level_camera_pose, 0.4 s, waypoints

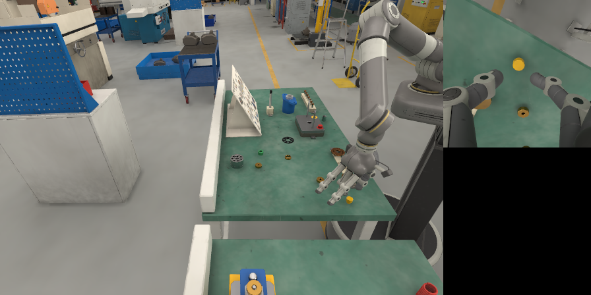R 433 666 660, 0 100 0, -93 0 -37, 40, tips 0 -33 176, 30 124 157, 0 30 178, -30 125 157. Base. Camera 1587, -3 57 82, 100 6 0
R608666415500600500407500463040t500500500i500500500m500500500r500500500 B500500500

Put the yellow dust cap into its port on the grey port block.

R608677413500600500407500463040r500501499
